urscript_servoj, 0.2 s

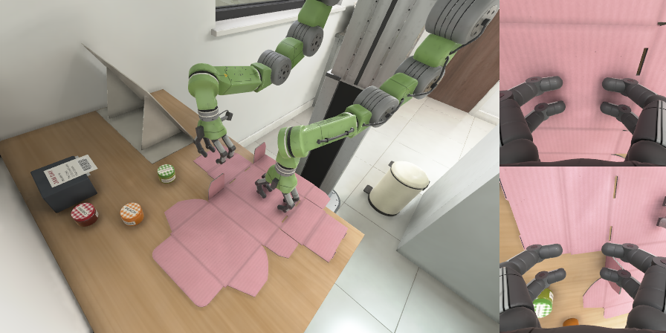R joints 5 13 39 49 147 128 42, 580 -190 69, 1 21 -98, 1 98 21, 46, tips 19 -31 131, 18 31 131, -18 31 131, -18 -31 131. L joints -20 6 48 36 145 109 74, 534 35 1, 1 -1 -100, 1 100 -1, 46, tips 18 30 131, 18 -32 131, -18 -31 131, -18 32 131. Torso joints 736. Base. Camera 981 202 619, -59 -37 -72, -63 77 11
servoj([0.0906, 0.2348, 0.6849, 0.8631, 2.5573, 2.2392, 0.7335]) # right
rq_move(162) # right
set_thumb([0.019, -0.031, 0.131]) # right
set_index([0.018, 0.031, 0.131]) # right
set_middle([-0.018, 0.031, 0.131]) # right
set_ring([-0.018, -0.031, 0.131]) # right
servoj([-0.3405, 0.1051, 0.8439, 0.6262, 2.5337, 1.9022, 1.2925]) # left
rq_move(161) # left
set_thumb([0.018, 0.030, 0.131]) # left
set_index([0.018, -0.032, 0.131]) # left
set_middle([-0.018, -0.031, 0.131]) # left
set_ring([-0.018, 0.032, 0.131]) # left
set_torso([0.736])
set_base([0.000, 0.000, 0.0000])

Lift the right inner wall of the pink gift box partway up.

servoj([0.1910, 0.1313, 0.7372, 0.9044, 2.5099, 2.2680, 0.6099]) # right
rq_move(163) # right
servoj([-0.3402, 0.1173, 0.8031, 0.6155, 2.5540, 1.8609, 1.3122]) # left
rq_move(151) # left
set_thumb([0.018, 0.032, 0.133]) # left
set_index([0.018, -0.035, 0.135]) # left
set_ring([-0.018, 0.029, 0.133]) # left
set_torso([0.735])
set_base([0.000, 0.000, 0.0001])
